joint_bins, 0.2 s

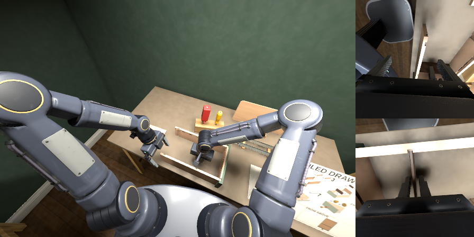R joints 7 58 34 120 -78 50 103, 354 -60 855, 0 -1 -100, 25 97 0, 19. L joints 21 20 24 132 -13 35 -90, 304 140 962, -9 -35 -93, 97 -24 0, 110. Torso joints 574. Base. Camera 48 13 1582, 62 11 -78, 17 -99 0

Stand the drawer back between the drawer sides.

129 120 134 129 138 132 122 45 123 141 116 108 111 134 133 218 128 128 128 128
